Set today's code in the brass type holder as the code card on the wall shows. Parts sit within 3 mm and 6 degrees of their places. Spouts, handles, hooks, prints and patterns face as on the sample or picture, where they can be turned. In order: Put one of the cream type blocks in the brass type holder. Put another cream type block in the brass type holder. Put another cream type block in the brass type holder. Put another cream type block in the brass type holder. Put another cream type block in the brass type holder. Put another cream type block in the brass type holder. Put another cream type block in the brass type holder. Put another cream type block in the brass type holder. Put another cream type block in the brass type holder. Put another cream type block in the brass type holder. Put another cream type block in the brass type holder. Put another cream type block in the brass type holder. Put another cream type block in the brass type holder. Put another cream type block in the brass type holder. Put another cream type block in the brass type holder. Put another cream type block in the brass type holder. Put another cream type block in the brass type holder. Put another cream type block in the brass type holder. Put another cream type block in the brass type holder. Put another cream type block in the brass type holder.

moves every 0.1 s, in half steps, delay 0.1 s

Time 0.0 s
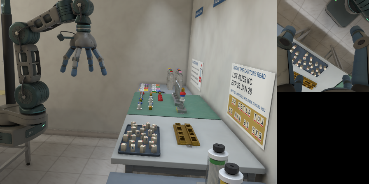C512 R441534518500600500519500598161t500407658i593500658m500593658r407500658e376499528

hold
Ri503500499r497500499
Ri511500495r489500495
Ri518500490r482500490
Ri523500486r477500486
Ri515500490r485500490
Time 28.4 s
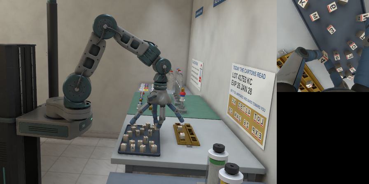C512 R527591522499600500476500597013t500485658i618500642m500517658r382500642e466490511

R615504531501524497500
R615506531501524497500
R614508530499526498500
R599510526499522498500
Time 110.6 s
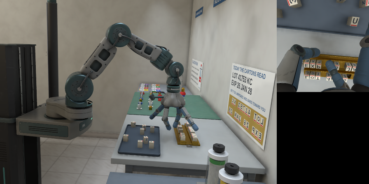C512 R542595527504600498569499572027t500477658i624500638m500523658r376500638e477496515

R387506436499394503500
R392508438499398503500
R417510452499422503500
R447512471501450502500e459498476
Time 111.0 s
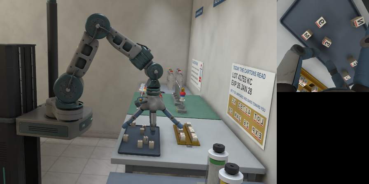C512 R516596512504600500492500600027t500477658i624500638m500523658r376500638e458489505

R478508487501476502500
R493504495
hold
R501500502
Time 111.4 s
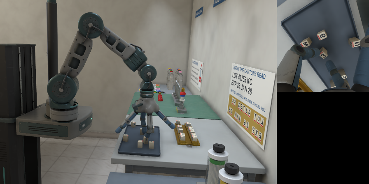C512 R511598510503600501476500597027t500477658i624500638m500523658r376500638e452489502

hold
R500506500
R501518502
R500524500
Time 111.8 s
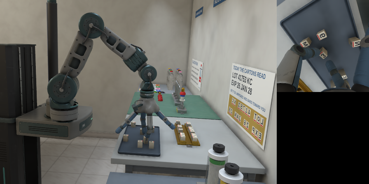C512 R511599510503600501477500597027t500477658i624500638m500523658r376500638e452489502

R500524500
R500520500t500505500m500494500
hold
R500504500t500506500m500494500
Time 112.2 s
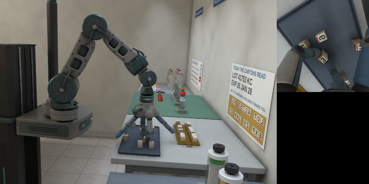C512 R511603510503600501477500597022t500480658i624500638m500520658r376500638e455490502

Rt500506500m500494500
R500494500t500502499i499500500m500496498r501500500
R500482500i498500502r502500502
R500466500i497500503r503500503
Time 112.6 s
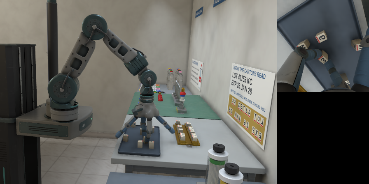C512 R511603510503600501477500597017t500482658i623500639m500518659r377500639e455490502

R500450500i495500504r505500504
R510448506500508500500
R527460518500522500500
R550478537498546501500i498500502m500497499r502500502
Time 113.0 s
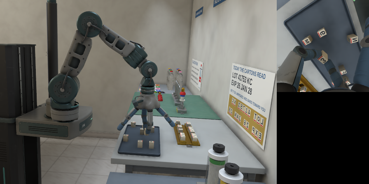C512 R513593511504600501481500598017t500482658i618500643m500518658r382500643e451488502

R575492554498570501500
R590500566500582500500
R594502569500586500500i500500499r500500499
R594502569500588500500i503500498r497500498
